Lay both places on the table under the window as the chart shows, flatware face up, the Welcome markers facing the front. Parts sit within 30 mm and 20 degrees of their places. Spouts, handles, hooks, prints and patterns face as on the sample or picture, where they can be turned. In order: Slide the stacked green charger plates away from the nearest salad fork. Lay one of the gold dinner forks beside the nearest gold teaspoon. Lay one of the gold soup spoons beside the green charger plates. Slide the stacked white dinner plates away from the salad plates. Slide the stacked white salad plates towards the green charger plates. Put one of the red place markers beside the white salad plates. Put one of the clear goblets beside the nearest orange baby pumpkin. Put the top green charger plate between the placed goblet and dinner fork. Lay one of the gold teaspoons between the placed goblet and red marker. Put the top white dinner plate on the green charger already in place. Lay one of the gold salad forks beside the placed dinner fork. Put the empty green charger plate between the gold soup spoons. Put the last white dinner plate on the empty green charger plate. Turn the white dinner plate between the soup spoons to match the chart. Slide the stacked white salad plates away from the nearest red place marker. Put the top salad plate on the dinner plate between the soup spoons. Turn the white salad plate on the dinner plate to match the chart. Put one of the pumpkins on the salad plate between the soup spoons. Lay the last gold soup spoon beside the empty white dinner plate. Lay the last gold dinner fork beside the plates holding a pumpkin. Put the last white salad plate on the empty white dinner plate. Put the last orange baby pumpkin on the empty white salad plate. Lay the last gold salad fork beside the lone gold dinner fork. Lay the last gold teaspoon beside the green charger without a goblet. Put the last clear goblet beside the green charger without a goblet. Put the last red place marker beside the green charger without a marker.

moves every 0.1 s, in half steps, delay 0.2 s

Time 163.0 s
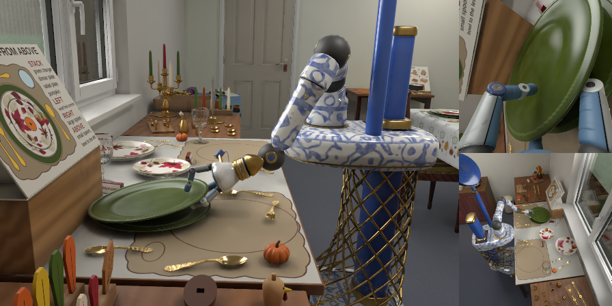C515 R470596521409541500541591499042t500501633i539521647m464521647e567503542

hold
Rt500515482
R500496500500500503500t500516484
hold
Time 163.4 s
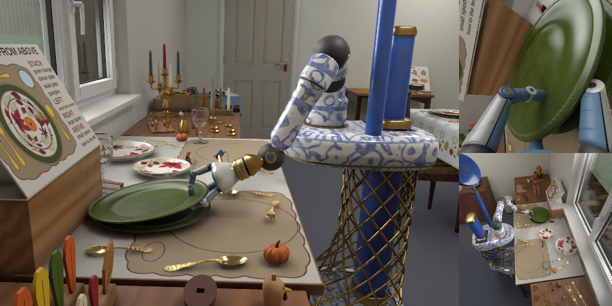C515 R469596521409541500541591499053t500511628i540525647m463525647e566504542

R503498500500500500500t500514486i499487499m500491500
Ri499485499m500489500
Rt500512486
hold
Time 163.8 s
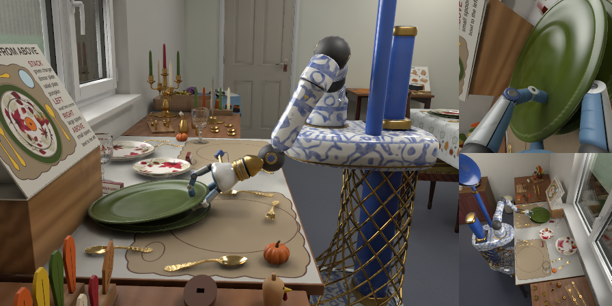C515 R469596521408539500539592498057t500514628i540528647m463528647e567504542

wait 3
R502492501500500500500
R502484501500500503500
R504472501501500506500
R504464501502500511500
R504458501502500514500
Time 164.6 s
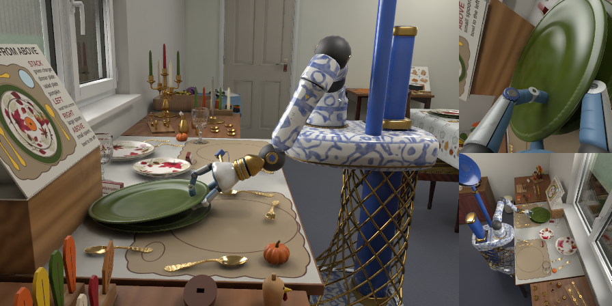C515 R470595521408538500538592498058t500515628i540528647m463528648e568503542

R506454499501500516500
R504450501502500518500
R504444501501500523500
R504438501500500524500e532498496
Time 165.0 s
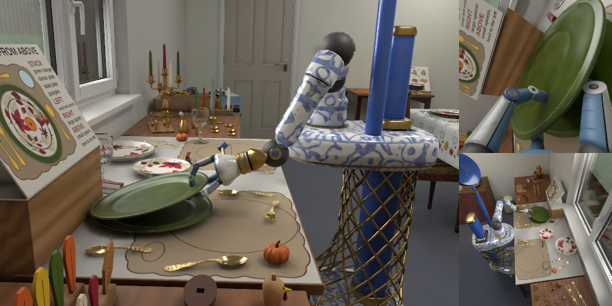C515 R470586521405530501530595499059t500514629i540530647m463532648e571500542

R509432501500500524500
R524432500500500520500
R543434499501500516500
R556440501
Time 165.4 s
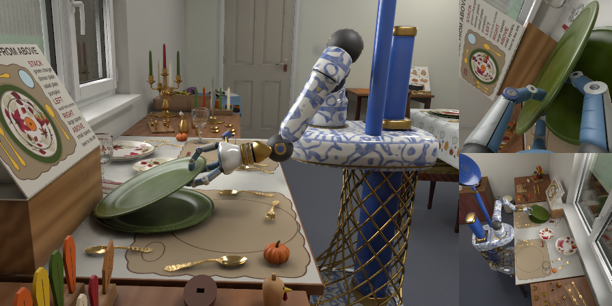C515 R472574521401517500517599499061t500510633i541533647m464538647e578497542

R559444501500502510500
R552450500
R543460499500500510500
R527474500
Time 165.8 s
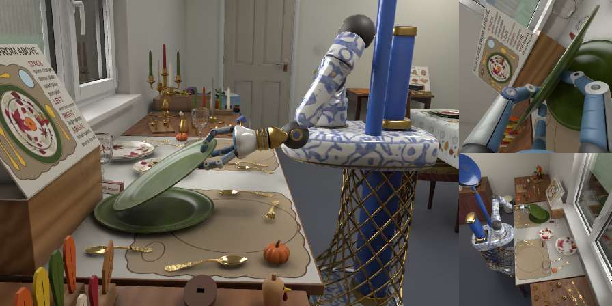C515 R484561521401514501514599499061t500508635i542533647m463538647e586487546

R512486501
hold
hold
R502494501
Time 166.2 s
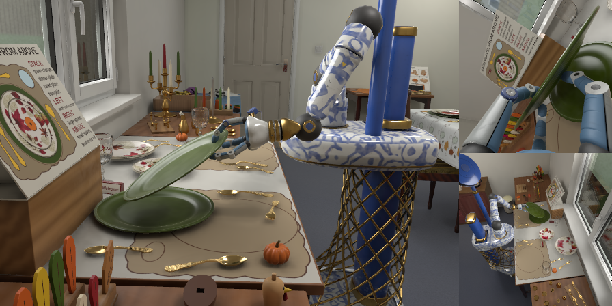C515 R487558521401513500513599499060t500507636i542533647m463538647e588484548

R502480501500502507500
R500466500
R500460500500500507500
R500462503
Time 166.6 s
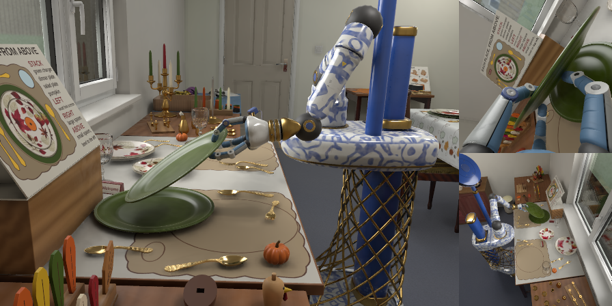C515 R488556521401512501512599499060t500507636i542533647m463538647e588482549

R502476501
R500488500
hold
hold
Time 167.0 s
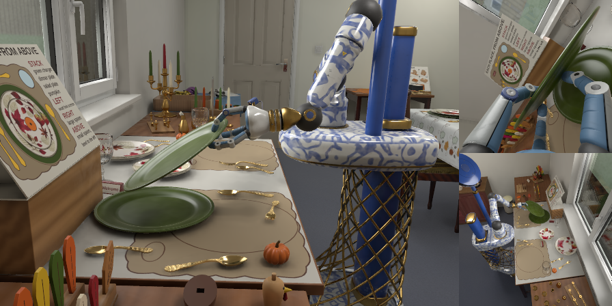C515 R487551521401512501512599499061t500508636i542533647m463538647e588479551

R502496501500500507500
B496495500
R502496501500500507500 B489486500
B482476500
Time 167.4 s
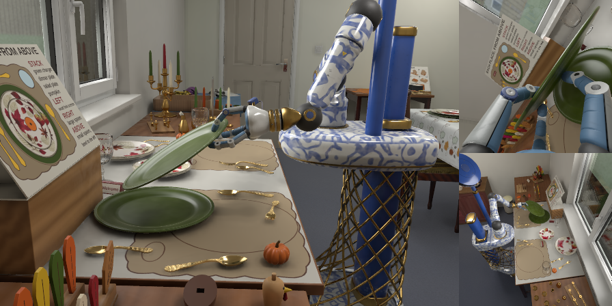C515 R488551522401511501511599499061t500508635i542533647m463538647e589479551

R505492506500500507500 B476469501
B472464501
R502494501 B469461501
R502494501500500507500 B470461500
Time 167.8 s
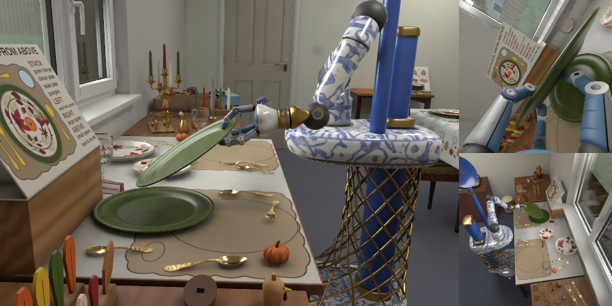C515 R497551533401511501511599499060t500507636i542533647m463538647e598479563

B473465500
B478471500
B483479500
B491489500
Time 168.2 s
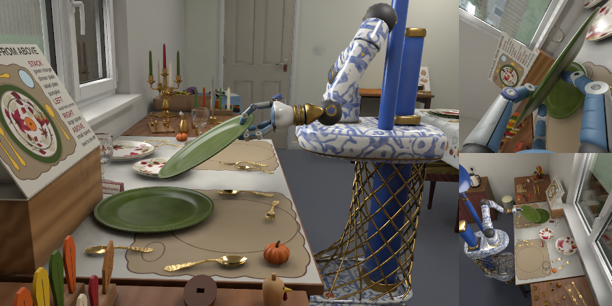C515 R510550549401510501510599499060t500507636i542533647m463538647e610480578

hold
hold
hold
hold
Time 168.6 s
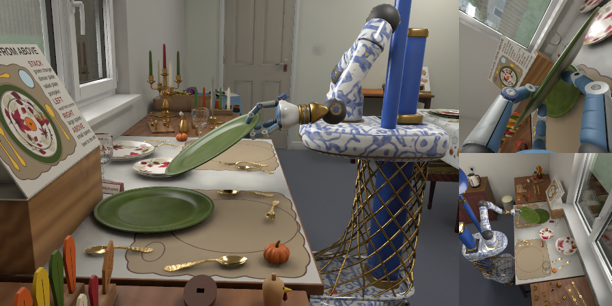C515 R511551550401510501510599499061t500508636i542533647m463538647e612480580

hold
hold
hold
R502496504
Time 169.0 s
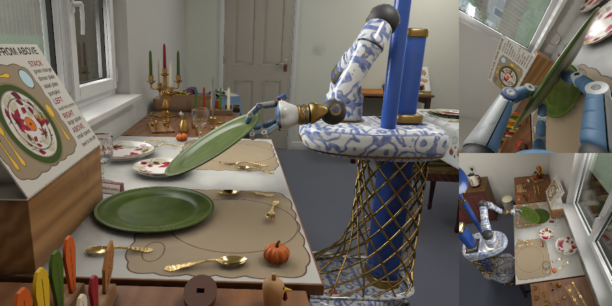C515 R511551551401510500510599499060t500507636i542533647m463538647e612480580

R500494520500508507500
R498490543500516507500
R497486569501526506500
R496484588499534504500
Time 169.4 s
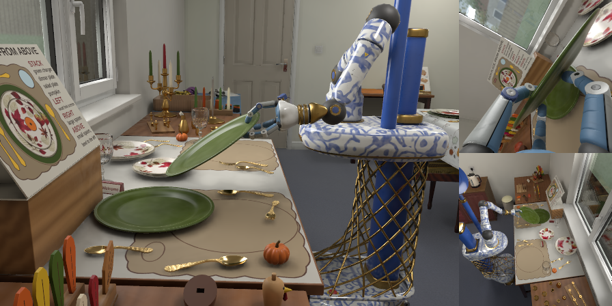C515 R511550555401510506510600498060t500507636i542533647m463538647e612479581

R493488599499538504500
R493488601500540507500
R495492603500540507500
R495494603501540506500
